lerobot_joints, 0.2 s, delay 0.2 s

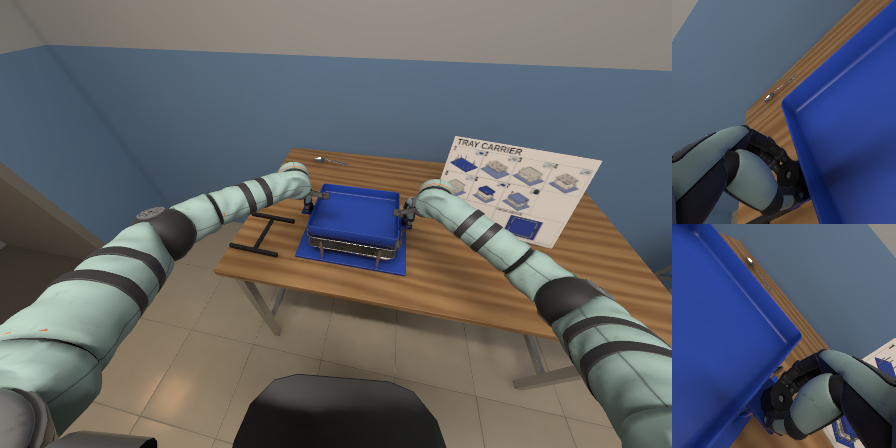R joints 51 36 -43 81 54 -82 71, 607 -184 125, -1 0 -100, 100 -5 -1, 22, tips 12 23 104, 18 59 105, 4 58 105. L joints 69 32 -66 64 61 -70 79, 651 139 128, -1 0 -100, -100 -10 1, 21, tips 11 -24 104, 17 -59 105, 3 -57 104. Torso joints 301. Base. Head 4 44. Camera 112 4 648, 67 5 -74, 7 -100 -1
{"right_j1.pos": 51.0, "right_j2.pos": 35.9, "right_j3.pos": -42.7, "right_j4.pos": 81.0, "right_j5.pos": 54.0, "right_j6.pos": -82.2, "right_j7.pos": 71.2, "right_grip.pos": 28, "right_thumb_x.pos": 11.6, "right_thumb_y.pos": 23.3, "right_thumb_z.pos": 104.1, "right_index_x.pos": 18.3, "right_index_y.pos": 59.2, "right_index_z.pos": 105.3, "right_middle_x.pos": 3.7, "right_middle_y.pos": 57.6, "right_middle_z.pos": 104.5, "left_j1.pos": 69.1, "left_j2.pos": 32.2, "left_j3.pos": -65.8, "left_j4.pos": 63.6, "left_j5.pos": 61.5, "left_j6.pos": -70.3, "left_j7.pos": 78.9, "left_grip.pos": 27, "left_thumb_x.pos": 10.8, "left_thumb_y.pos": -24.2, "left_thumb_z.pos": 103.9, "left_index_x.pos": 17.3, "left_index_y.pos": -59.4, "left_index_z.pos": 105.0, "left_middle_x.pos": 3.0, "left_middle_y.pos": -57.1, "left_middle_z.pos": 104.3, "t1.pos": 300.7, "forward.pos": 0.0, "left.pos": 0.0, "turn_left.pos": 0.0, "pan.pos": 4.0, "tilt.pos": 44.1}

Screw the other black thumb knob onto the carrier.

{"right_j1.pos": 53.3, "right_j2.pos": 22.7, "right_j3.pos": -37.2, "right_j4.pos": 72.5, "right_j5.pos": 47.1, "right_j6.pos": -113.2, "right_j7.pos": 115.2, "right_grip.pos": 31, "right_thumb_x.pos": 12.3, "right_thumb_y.pos": 22.4, "right_thumb_z.pos": 104.0, "right_index_x.pos": 18.2, "right_index_y.pos": 60.9, "right_index_z.pos": 105.1, "right_middle_x.pos": 3.3, "right_middle_y.pos": 59.4, "right_middle_z.pos": 104.4, "left_j1.pos": 67.4, "left_j2.pos": 34.9, "left_j3.pos": -61.0, "left_j4.pos": 56.6, "left_j5.pos": 87.6, "left_j6.pos": -53.0, "left_j7.pos": 12.0, "left_grip.pos": 29, "left_thumb_x.pos": 10.0, "left_thumb_y.pos": -22.3, "left_thumb_z.pos": 104.0, "left_index_x.pos": 17.1, "left_index_y.pos": -59.9, "left_index_z.pos": 105.3, "left_middle_x.pos": 3.0, "left_middle_y.pos": -58.5, "left_middle_z.pos": 104.4, "t1.pos": 300.8, "forward.pos": 0.0, "left.pos": 0.0, "turn_left.pos": 0.0, "pan.pos": 3.9, "tilt.pos": 44.0}
